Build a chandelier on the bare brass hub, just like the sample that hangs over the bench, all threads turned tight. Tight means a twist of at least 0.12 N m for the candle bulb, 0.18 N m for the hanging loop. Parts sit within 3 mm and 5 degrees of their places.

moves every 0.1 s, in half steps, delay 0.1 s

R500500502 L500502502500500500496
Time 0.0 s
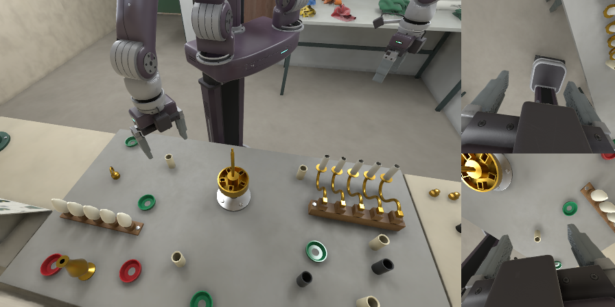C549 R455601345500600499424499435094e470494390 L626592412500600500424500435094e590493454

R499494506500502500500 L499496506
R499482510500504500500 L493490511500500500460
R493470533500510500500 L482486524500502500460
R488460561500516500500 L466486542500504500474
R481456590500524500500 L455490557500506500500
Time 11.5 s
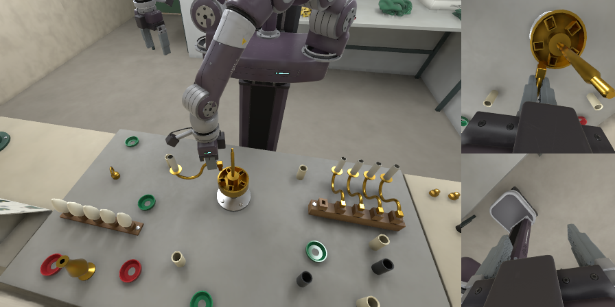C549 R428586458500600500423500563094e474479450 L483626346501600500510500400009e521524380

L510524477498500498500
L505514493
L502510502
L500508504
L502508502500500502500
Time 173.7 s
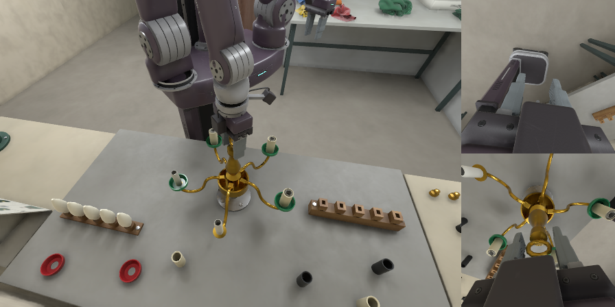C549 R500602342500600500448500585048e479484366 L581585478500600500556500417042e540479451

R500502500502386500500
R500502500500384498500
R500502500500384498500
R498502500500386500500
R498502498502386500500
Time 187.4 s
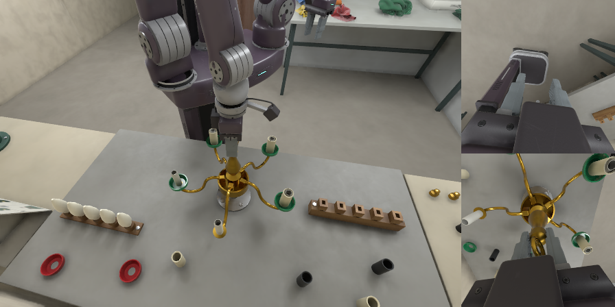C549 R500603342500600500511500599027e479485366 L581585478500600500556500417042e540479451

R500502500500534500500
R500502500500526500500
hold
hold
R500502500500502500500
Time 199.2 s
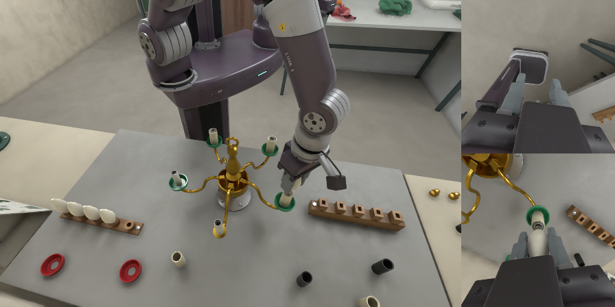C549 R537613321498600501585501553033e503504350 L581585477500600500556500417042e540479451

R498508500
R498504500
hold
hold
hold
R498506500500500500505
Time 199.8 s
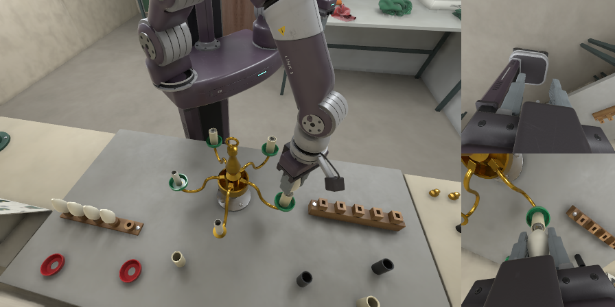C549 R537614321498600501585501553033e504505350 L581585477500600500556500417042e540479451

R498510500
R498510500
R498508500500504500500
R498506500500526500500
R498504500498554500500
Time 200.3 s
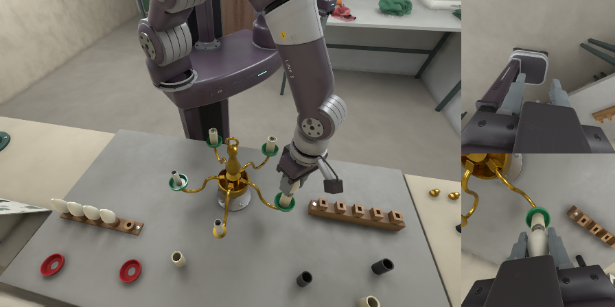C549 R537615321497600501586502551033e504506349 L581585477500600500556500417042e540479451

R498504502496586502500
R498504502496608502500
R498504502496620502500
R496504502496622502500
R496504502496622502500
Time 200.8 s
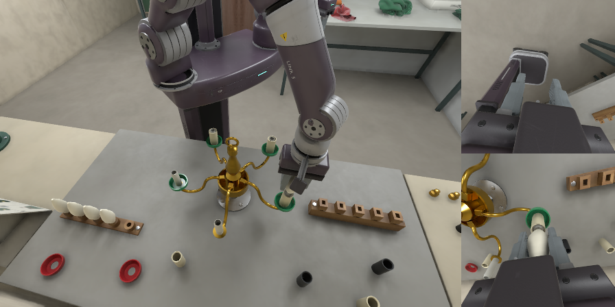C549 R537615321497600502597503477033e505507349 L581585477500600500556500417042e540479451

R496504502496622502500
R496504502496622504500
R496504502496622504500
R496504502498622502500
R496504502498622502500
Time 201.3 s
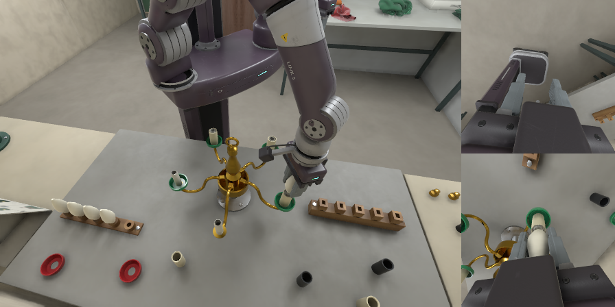C549 R538616321497600502513502401033e505507349 L581585477500600500556500417042e540479451

R496504502498622504500
R496504502498622504500
R494504503496622502500
R494504503496622502500
R496504502498622502500
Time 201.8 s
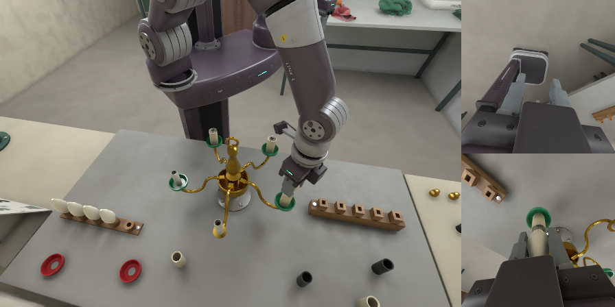C549 R538616321498600502418500443033e504507349 L581585477500600500556500417042e540479451

R496504502498622502500
R496504502498622502500
R496504502496622502500
R496504500496622502500
R496504500496622502500
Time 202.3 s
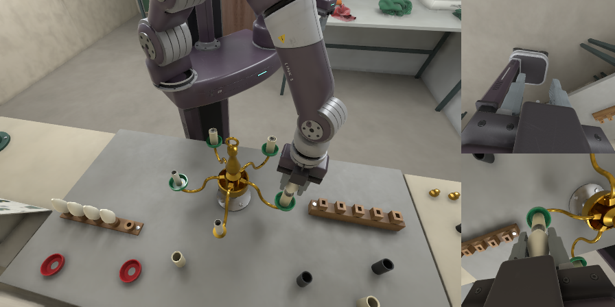C549 R537616321498600502412497548033e504507349 L581585477500600500556500417042e540479451

R496504500496622502500
R496504502496622502500
R498502502496620502500
R498502500496618502500
R498504500496600500500
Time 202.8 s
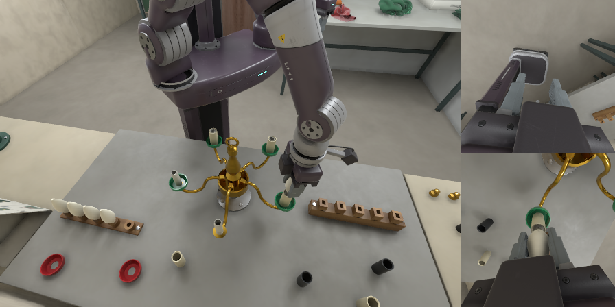C549 R537616321498600501502499600033e504507349 L581585477500600500556500417042e540479451

R498502500498576500500e502492498 Le498500498
R498502500498542500500
hold
R498504500500502500500
hold
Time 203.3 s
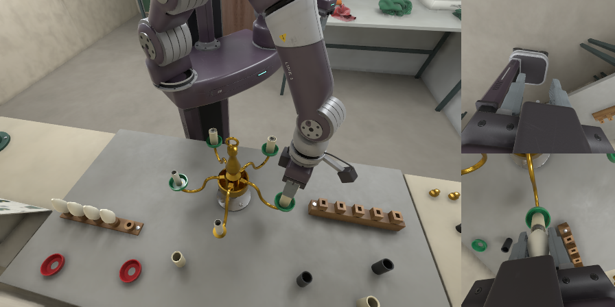C549 R537616321498600501546500589033e505506349 L581585477500600500556500417042e540479451

R498502502500500500513
hold
hold
hold
R498502500500496500500
R498500500502474500500
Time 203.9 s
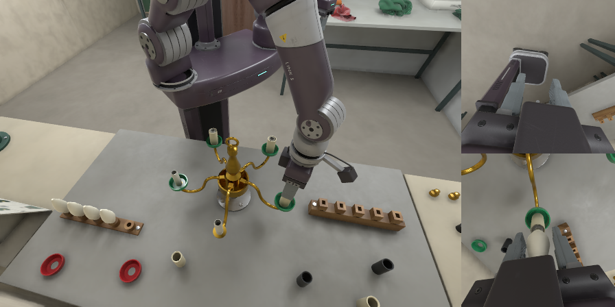C549 R537616321498600501546500589046e505507349 L581585477500600500556500417042e540479451

R500500500504448500500
R500500500504418498500
R498502500504398498500
R498502500504388498500
R498500500504386498500
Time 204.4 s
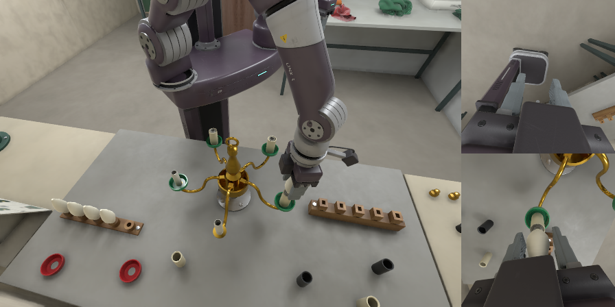C549 R537616321497600502484498599046e505507349 L581585477500600500556500417042e540479451

R498500500504386496500
R498502500506386495500
R498502500504386498500
R498502500504386498500
R498502502504386498500
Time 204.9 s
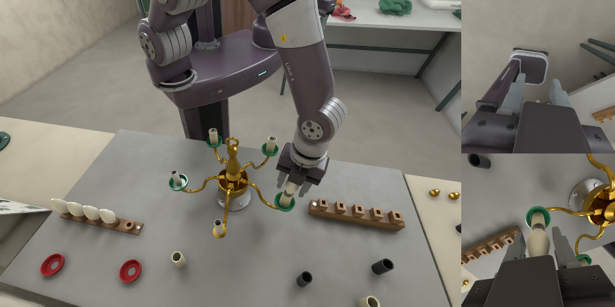C549 R537616321498600502407497536046e505507349 L581585477500600500556500417042e540479451

R498502502504386498500
R498500500504386498500
R498500500504386498500
R498502500504386498500
R498502500504386498500
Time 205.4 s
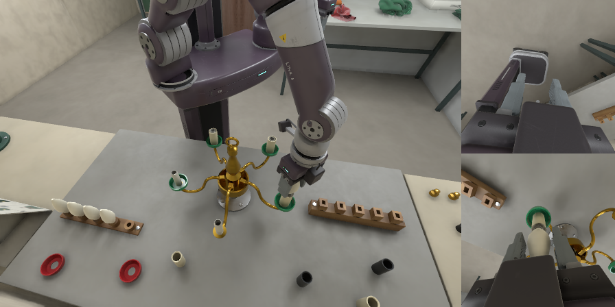C549 R537616321498600502421499439046e505507349 L581585477500600500556500417042e540479451

R498502500504384498500
R496502500504386498500
R496502500504386498500
R498502500504386498500
R498502500504384496500
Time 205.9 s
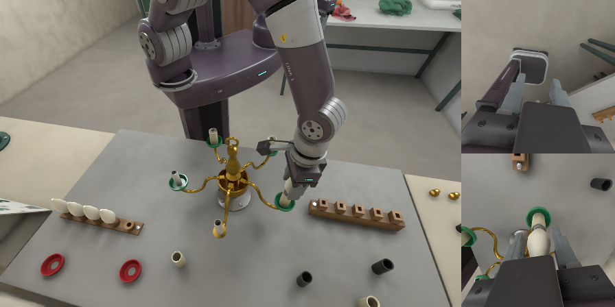C549 R537616321497600502512502401046e505507349 L581585477500600500556500417042e540479451

R498502502504384496500
R498500500504386498500
R498502500504386498500
R498502500504386498500
R498502500504386498500
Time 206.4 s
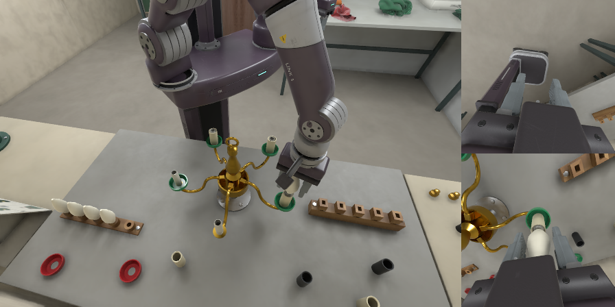C549 R537616321498600502592503460046e505507349 L581585477500600500556500417042e540479451

R498500500504386496500
R498502502504388496500
R498502502502406498500
R498502500502430498500
R498500500502462498500
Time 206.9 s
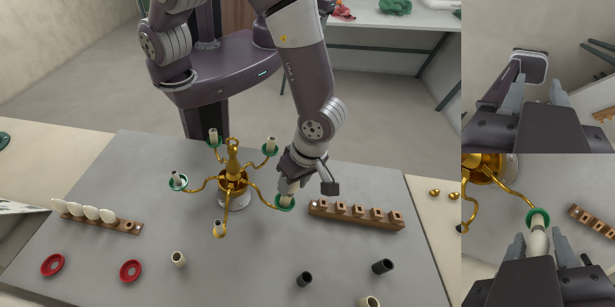C549 R537616321497600502586501550046e505507349 L581585477500600500556500417042e540479451

R498502500500486500500
R498502500500498500500
hold
hold
R498500500500500500483
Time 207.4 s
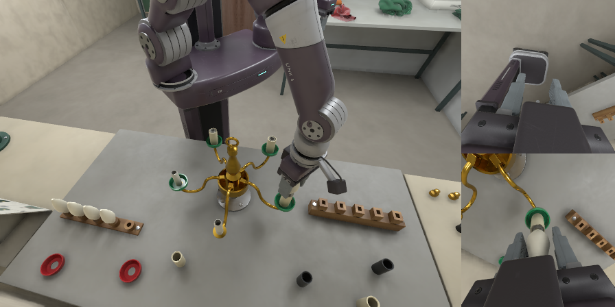C549 R537616321498600502580501560046e505507349 L581585477500600500556500417042e540479451

hold
hold
hold
R498500500500504500494
R498500500498526500500
R498502500498552500500
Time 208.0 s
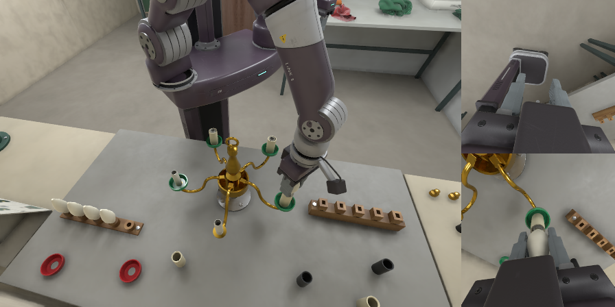C549 R537616321498600502582501558033e505507349 L581585477500600500556500417042e540479451

R498502500498582502500
R498502500496602502500
R498502500496612502500
R498502502496614502500
R498502500496614504500
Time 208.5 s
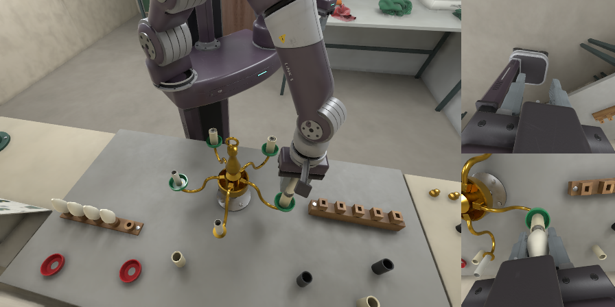C549 R537616321498600502598502479033e504507349 L581585477500600500556500417042e540479451

R498502500496614504500
R496502500496616504500
R496500502498616502500
R496500502498614502500
R496502502498614504500
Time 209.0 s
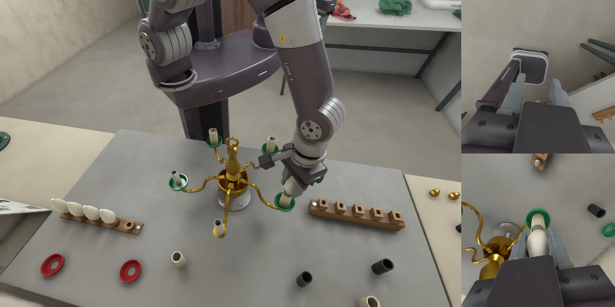C549 R537616321499600501532502405033e504507349 L581585477500600500556500417042e540479451

R496502502498614504500
R496502502498614504500
R496502502498616504500
R496502502498616502500
R496502502496614502500
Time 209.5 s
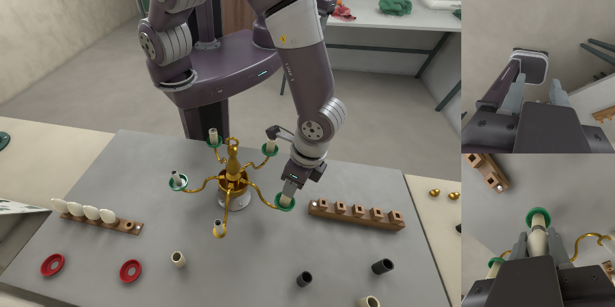C549 R537616321498600502443500418033e504507349 L581585477500600500556500417042e540479451

R496502502496614502500
R498502502498614502500
R496502500498616502500
R496502500496616502500
R498502502496614502500
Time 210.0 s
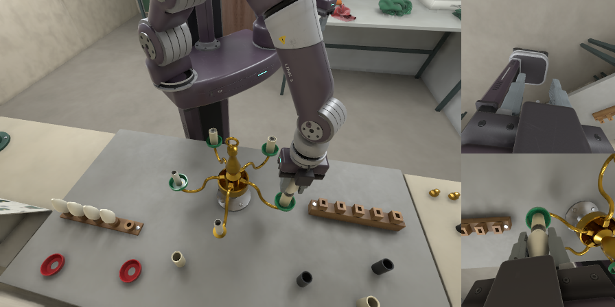C549 R537616321498600502402498518033e504507349 L581585477500600500556500417042e540479451

R498502502496614502500
R498502502498614502500
R498502500498616502500
R498502500496616502500
R498500500496616504500
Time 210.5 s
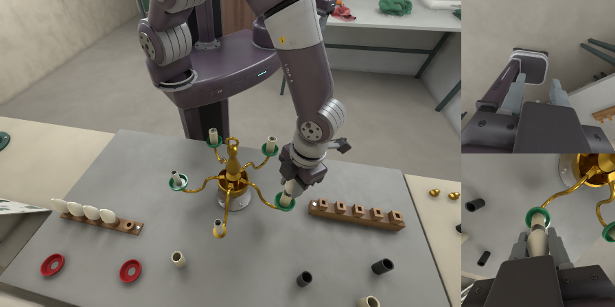C549 R537617321498600502455497589033e504508349 L581585477500600500556500417042e540479451

R498500502496610502500
R498500500498594502500
R498502500498570502500
R498502500498540502500e504492498 Le496498498
hold
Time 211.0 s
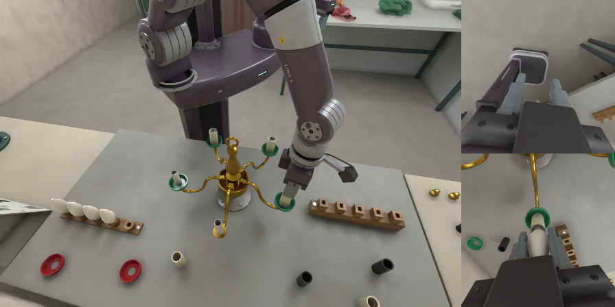C549 R537617321498600502544499590033e504508349 L581585477500600500556500417042e540479451

R498500502500502500500
hold
hold
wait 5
R498500500500500500513
hold
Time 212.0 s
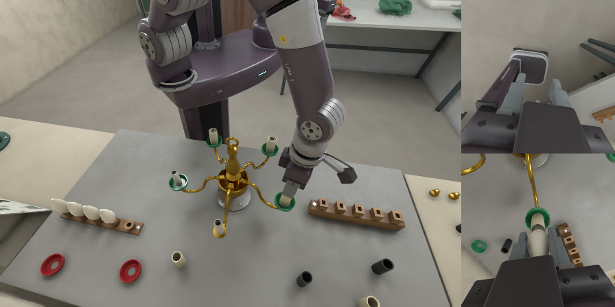C549 R537617321498600502547500588033e505507349 L581585477500600500556500417042e540479451

hold
hold
R498502500502486500500
R498502500502464500500
R498500500502434498500
R498500502504408498500
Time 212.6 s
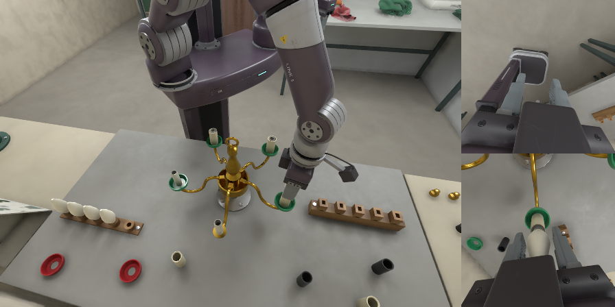C549 R537616321497600502537499593046e505507348 L581585477500600500556500417042e540479451

R498502500504394498500
R498502500504388498500
R498502500504388496500
R498502500504388496500
R498502500504388498500
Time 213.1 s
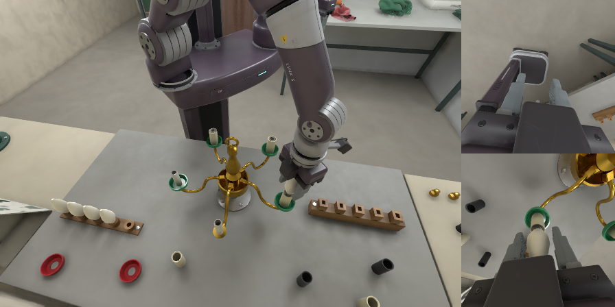C549 R537616321497600502457497590046e505507349 L581585477500600500556500417042e540479451

R498500500504388498500
R498500500504400498500
R498502500502418498500
R498502500502446498500
R498502502502476500500
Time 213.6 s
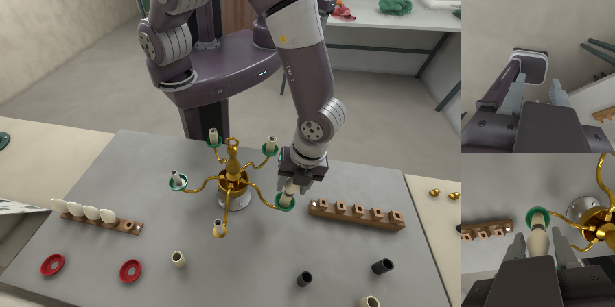C549 R537616321498600502401497516046e505507349 L581585477500600500556500417042e540479451

R498500500500494500482
hold
R498502500
hold
R498502500500508500494
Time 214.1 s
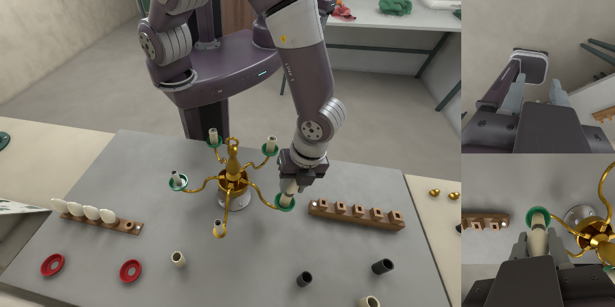C549 R537616321498600502400498499033e505507349 L581585477500600500556500417042e540479451

R498502500500524500500
R498502500498542500500
R498502502498556500500
R498502502498558500500
R498502500498550502500
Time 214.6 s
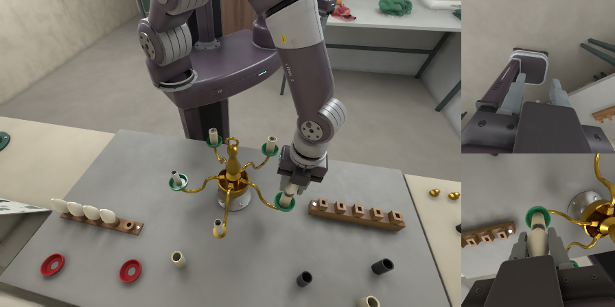C549 R537616321498600502405497531033e505507349 L581585477500600500556500417042e540479451

R498502500498540502500
R498502500498536500500
R498502502498536500500
R498502502498536500500
R498502500500534500500
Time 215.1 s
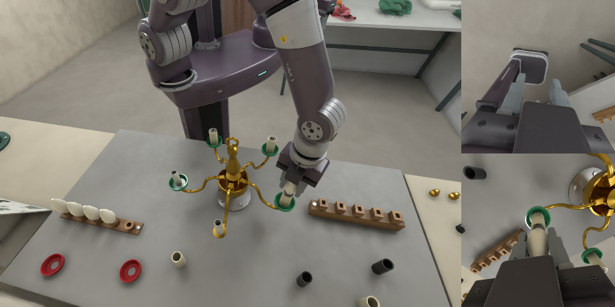C549 R537616321498600502422497563033e505507349 L581585477500600500556500417042e540479451

R496502500500534500500
R496502502500532500500
R498502500500492500500
hold
hold
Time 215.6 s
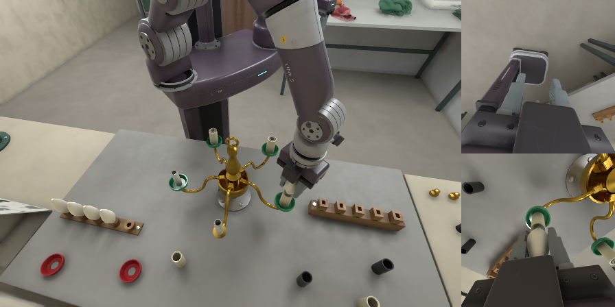C549 R537617321498600502434497575033e505507349 L581585477500600500556500417042e540479451

hold
hold
R498502500498514500500
R498502500498530500500
R498502500500534500500
R498502500500528500500
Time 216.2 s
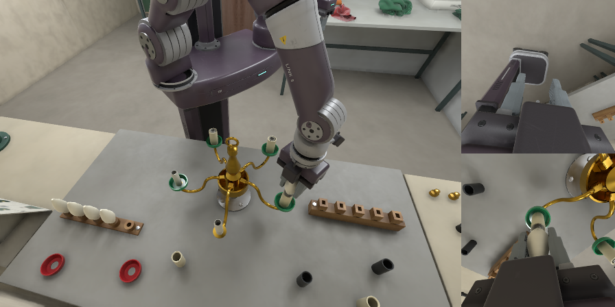C549 R537617321498600502435497576033e505507349 L581585477500600500556500417042e540479451

R498502502500518500500
hold
hold
R498502502500502500513
hold
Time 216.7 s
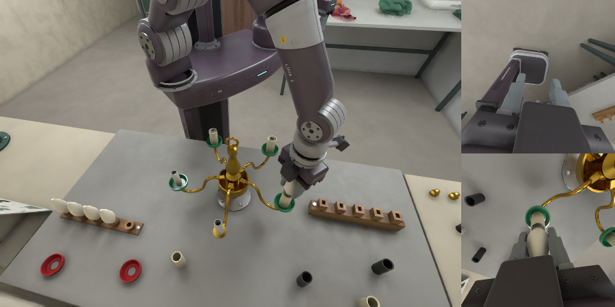C549 R537617321498600502448498585033e505507349 L581585477500600500556500417042e540479451

hold
hold
R498498500
R498486500
R498470500
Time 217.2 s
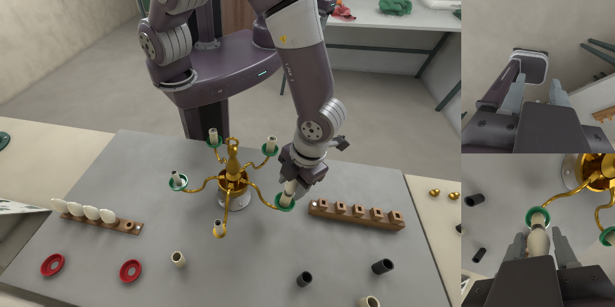C549 R537616321498600502449497586046e505507349 L581585477500600500556500417042e540479451

R500450498
R498434498
R492426497500496500500
R479430494500490500518
R442448482502472500500
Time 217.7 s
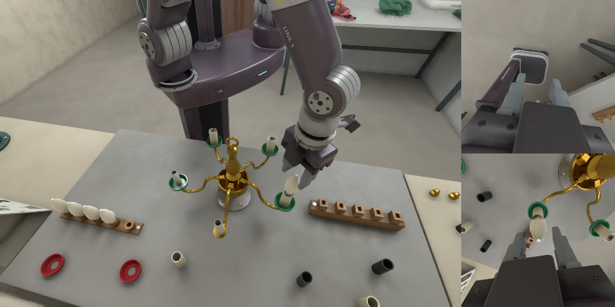C549 R537601320499600501447498585049e500499352 L581585477500600500556500417042e540479451

R401470472502454500515
R376488464500440498500
R372496462500434498500
R378502466500440500500
R393508472500450500500
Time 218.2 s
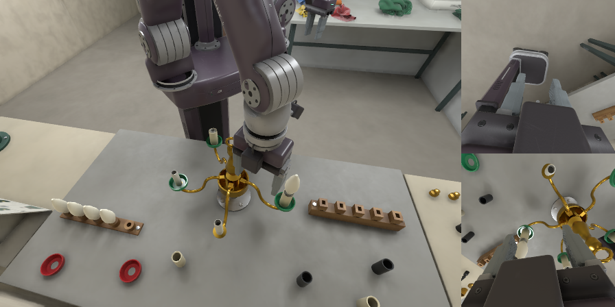C549 R510594312500600501415500552078e484490353 L581585477500600500556500417042e540479451

R426516479498468500500
R457518488498482502500
R481514496
R494508499500496502500
hold
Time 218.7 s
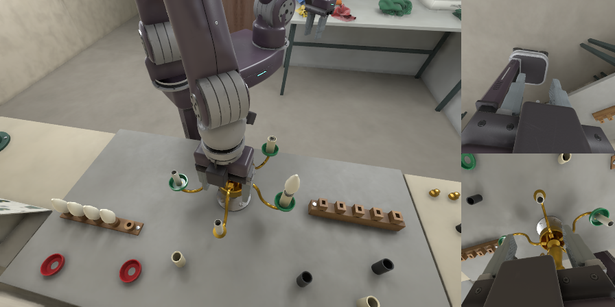C549 R497597308500600500406500533078e477489350 L581585477500600500556500417042e540479451

R498502500
B501501500
B506505500
B515513501
B525523502
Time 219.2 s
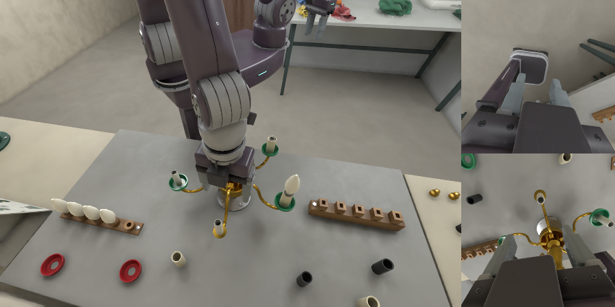C549 R497597308500600500406500533078e478489349 L582584477501600500556500417042e541479451

B535531502
B542537502
B547541503
B548542503
B546541503
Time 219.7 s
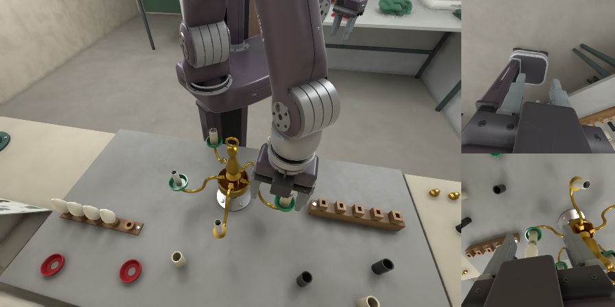C549 R526597302500600500405500532078e502490344 L609585472500600500556500417042e565479446

B541537503
B533530502
B525522501
B514512501
hold
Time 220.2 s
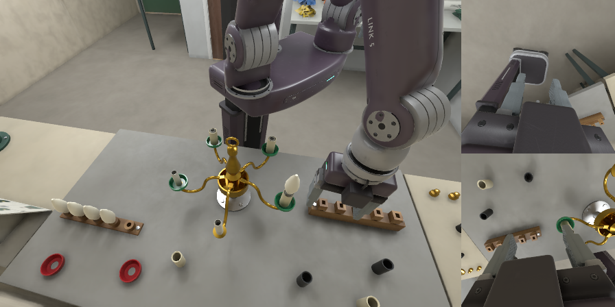C549 R551597298499600500405499531078e528489339 L633585469500600500557500418042e590479442

hold
hold
hold
hold
hold
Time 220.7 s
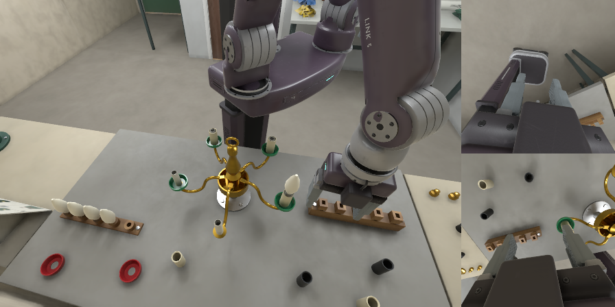C549 R550597298500600500405500531078e530489339 L631585469500600500557500418042e592479441

hold
hold
hold
hold
R493496495500498500500
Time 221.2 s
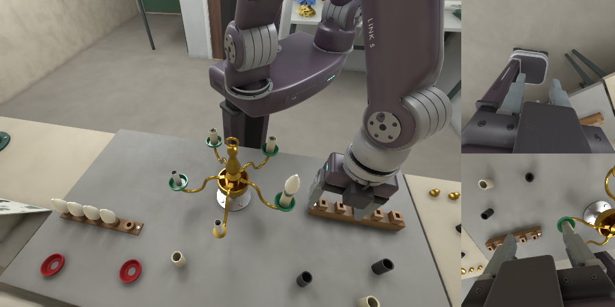C549 R550597298500600500405500531078e530489339 L632585469500600500557500418042e592479441

R483494486500496500500
R463512468500492500500
R447538449500488500500
R439564434500484500500
R440582425500480500500
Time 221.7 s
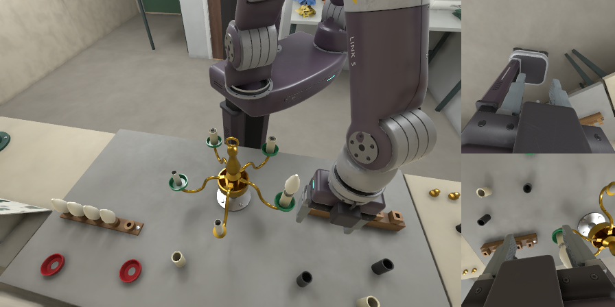C549 R544599291500600500403500526078e527492334 L632585469500600500557500418042e592479441

R450594421500478500500
R460598420498476500500
R470602421498474500500
R478604422498474500500
R486604421498476500500
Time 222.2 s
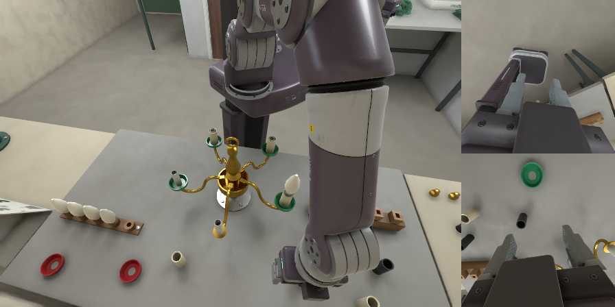C549 R531625269500600502400500504078e523513314 L632585468500600500557500418042e592479441

R492604422496478500500
R497600430496482500500
R500590442496484498500
R502566462496490498500
R502544480496494500500
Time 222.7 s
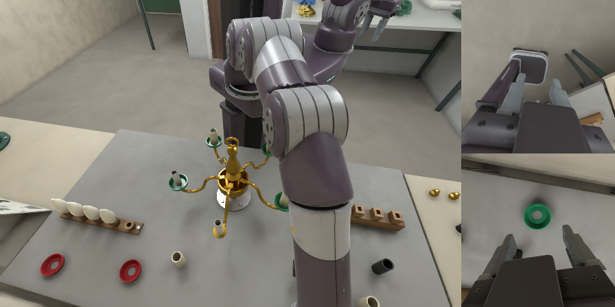C549 R530649251500600502401500487078e522545302 L632585468500600500557500418042e592479441

R501520492
hold
R502502500
hold
hold
